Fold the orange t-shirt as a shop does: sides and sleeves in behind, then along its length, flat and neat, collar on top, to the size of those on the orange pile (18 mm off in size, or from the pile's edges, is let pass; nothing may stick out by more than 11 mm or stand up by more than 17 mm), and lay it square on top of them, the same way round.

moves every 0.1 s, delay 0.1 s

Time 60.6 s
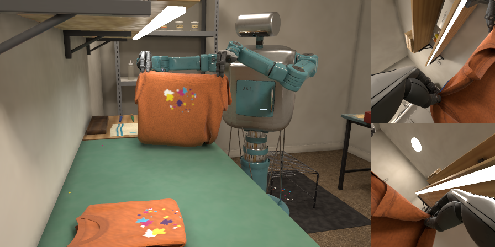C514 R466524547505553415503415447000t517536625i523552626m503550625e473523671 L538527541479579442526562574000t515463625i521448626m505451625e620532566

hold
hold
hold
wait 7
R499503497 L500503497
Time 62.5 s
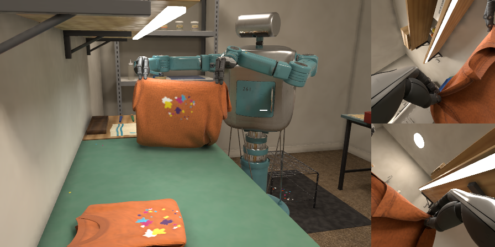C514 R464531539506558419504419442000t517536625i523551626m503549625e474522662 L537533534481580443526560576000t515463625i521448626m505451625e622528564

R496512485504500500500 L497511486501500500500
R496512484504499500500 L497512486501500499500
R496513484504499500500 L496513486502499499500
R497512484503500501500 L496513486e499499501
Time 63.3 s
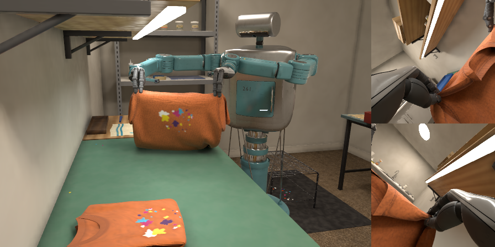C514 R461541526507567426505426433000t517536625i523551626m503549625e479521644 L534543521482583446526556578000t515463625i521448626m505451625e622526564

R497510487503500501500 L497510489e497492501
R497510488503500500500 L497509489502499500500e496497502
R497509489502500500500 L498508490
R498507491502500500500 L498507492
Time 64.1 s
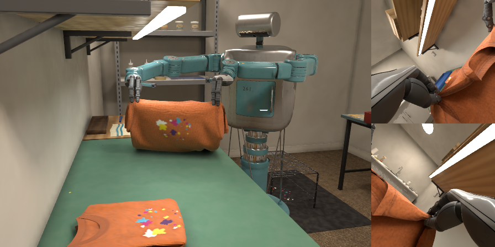C514 R459548518507572431506430429000t517536625i523551626m503549625e489524628 L532550514483584448525555580000t515463625i521448626m505451625e620524565

hold
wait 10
R499500501 L500500501
R499500502 L500500502 B501501500
R500500503 L500500503 B503501500
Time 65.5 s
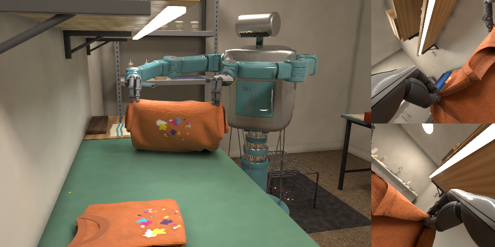C514 R459548518507572431506430429000t517536625i523551626m503549625e489524628 L532550514483584448525555580000t515463625i521448626m505451625e620524565

R500500504 L500501504 B504501501
R499500506 L500501505 B504501501
R499499507 L500500506 B505501501
R499499509 L500499507 B506502501
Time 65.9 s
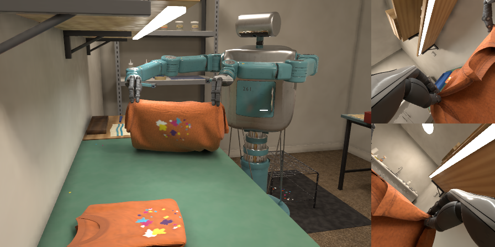C514 R459548518507572431506430429000t517536625i523551626m503549625e487523629 L532550514483584448525555580000t515463625i521448626m505451625e620525563

R499500509 L499500508 B508502501
R499500510 L499500510501501499500 B509502502
R498500512 L499500511 B509503502
R499500513 L500500512500500500500 B510503502
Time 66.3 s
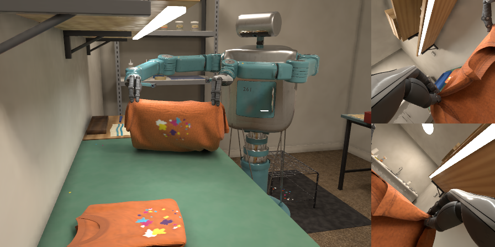C514 R459548517507572431506430429000t517536625i523551626m503549625e483522631 L532550514484584449526554580000t515463625i521448626m505451625e620525560

R500499514 L500500513 B511503502
R499500515500501500500 L499501513 B512503502
R498501516 L499500515500501500500e499497500 B512503502
R499500517 L499499516 B513504503
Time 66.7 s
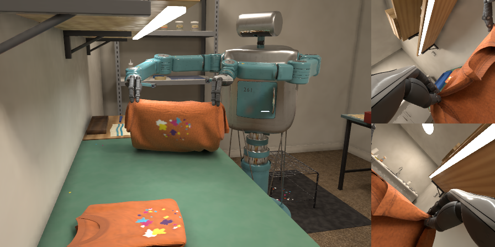C514 R459548518507572430506430429000t517536625i523551626m503549625e478521633 L532550514483584448525554580000t515463625i521448626m505451625e620525555

R499500518 L500500516 B514504503
R499500518 L499501516 B514504503
R498500518501501500500 L499500517 B515504503
R498500520 L499500518500501499500 B515504503
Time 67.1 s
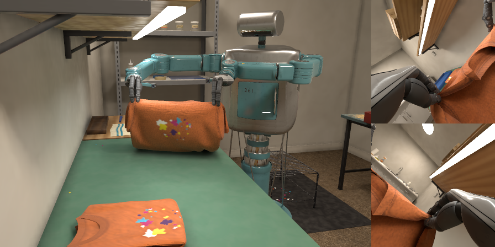C514 R460548518507572431507430429000t517536625i523551626m503549625e474521635 L532550514483584448525555580000t515463625i521448626m505451625e620525550

R498500520 L499500518 B515504503
R498501520500500500500 L499500518 B516505503
R498500520 L498500519 B516505503
R499500520500501500500 L499500518501501500500e496498502 B516504503
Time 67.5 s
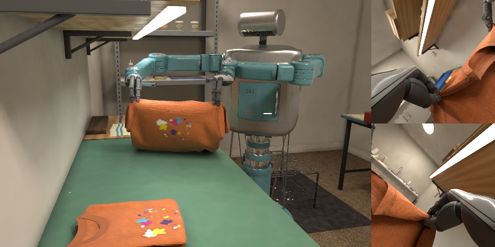C514 R460548518507572431507430428000t517536625i523551626m503549625e472520636 L532550514484584448525555580000t515463625i521448626m505451625e619525543

R499500521 L499500519e496497502 B516504503
R498500521 L499500520e495498503 B516505503
R498500520 L499500519 B516505503
R499500520500500500500 L499500518500501500500 B516504503
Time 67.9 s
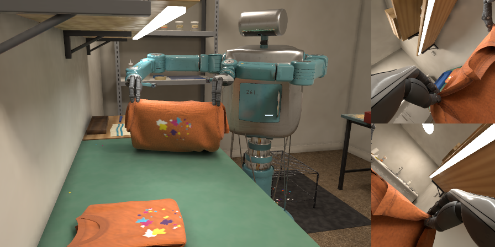C514 R460548518507572431507430428000t517536625i523551626m503549625e470520636 L532550515484584449525554580000t515463625i521448626m505451625e617525537

R498500520500501500500 L498500518 B516504503
R497500519 L498500518 B515504503
R499500519 L499500518 B515504502
R499500519 L500500517 B515504502
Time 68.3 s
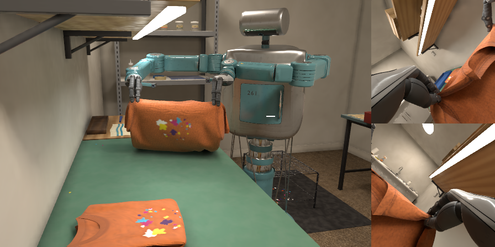C514 R460548518507572431506430428000t517536625i523551626m503549625e469520636 L532550514483584449525554580000t515463625i521448626m505451625e615525532

R498500518 L499500516500501500500 B514504503
R498500516500501500500 L499500515 B513504503
R499500516 L499500515 B513504502
R499500516 L499500515 B512504502
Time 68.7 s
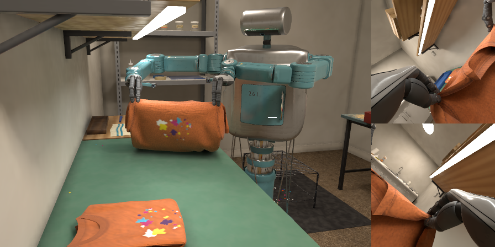C514 R460548518507572431506430429000t517536625i523551626m503549625e469521636 L532550514483584448525554580000t515463625i521448626m505451625e613526527

R498500514 L499500513e494497504 B511503502
R499500513 L500500512 B510503502
R499500512 L499500512500501499500 B510503502
R499500511 L499500511 B509502502
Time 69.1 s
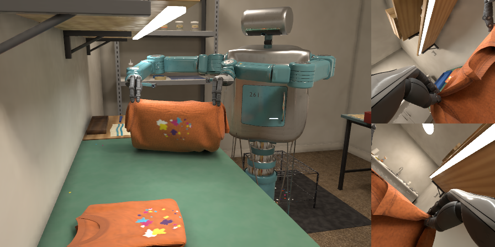C514 R460548518507572431507430429000t517536625i523551626m503549625e470522636 L532550514484584448525554580000t515463625i521448626m505451625e611526524

R499499510500501500500 L500500509 B508502502
R498500509 L499500508 B507502501
R499499507 L500499507 B506502501
R500500506 L500499505 B505501501
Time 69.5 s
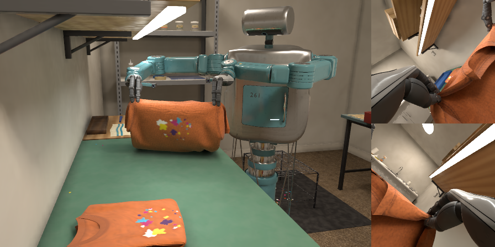C514 R460548517507572431506430429000t517536625i523551626m503549625e470523636 L532550514484584448525554580000t515463625i521448626m505451625e609526521

R500500505 L500500504 B504501501
R499500504 L500500503
L500500502 B501500500
R500500501
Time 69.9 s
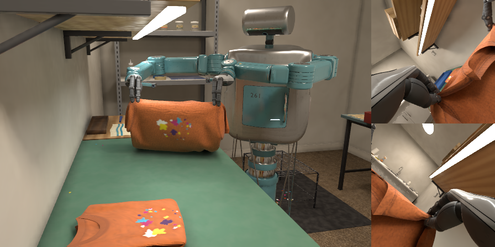C514 R460548517507572431507430429000t517536625i523551626m503549625e471523636 L533550514484584448525554580000t515463625i521448626m505451625e609526520

hold
hold
L501500500
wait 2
R500500500 L500500500
hold
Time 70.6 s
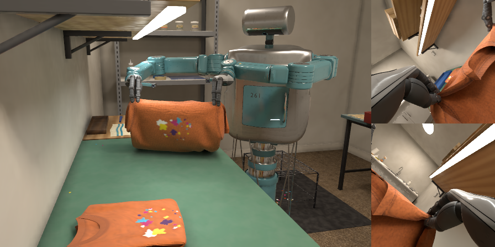C514 R460548518507572431506430429000t517536625i523551626m503549625e471523636 L532550514484584448525554580000t515463625i521448626m505451625e608526520

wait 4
R499501497501500500500 L500501497501500500500
R499503493502500500500 L499502493
R498505490503500500500 L499504490502500499500
R498506489503500501500 L498505489502500499500
